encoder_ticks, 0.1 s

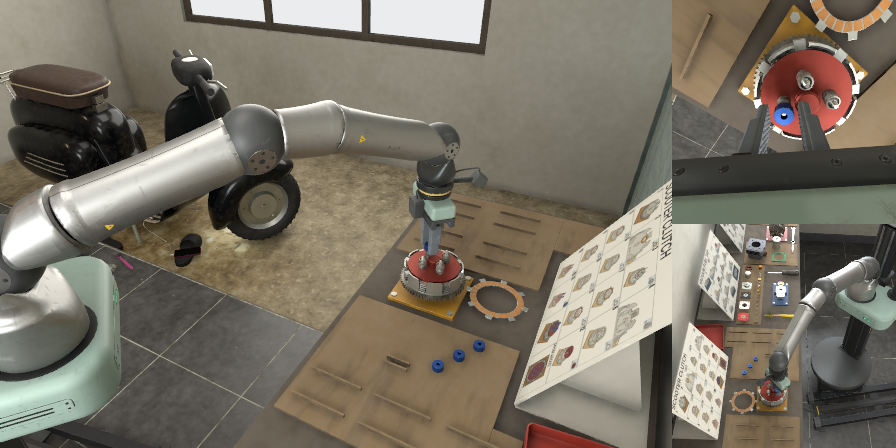R joints 4 68 21 46 -20 69 -160, 750 41 884, 0 0 -100, -15 -99 0, 29. Torso joints 542. Base. Camera 289 -691 1506, 28 78 -56, 94 -35 -3
2099,2818,2283,2571,1815,2831,225,29,542,0,0,2048

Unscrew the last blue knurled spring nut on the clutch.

2099,2818,2283,2571,1815,2831,225,29,542,0,0,2048
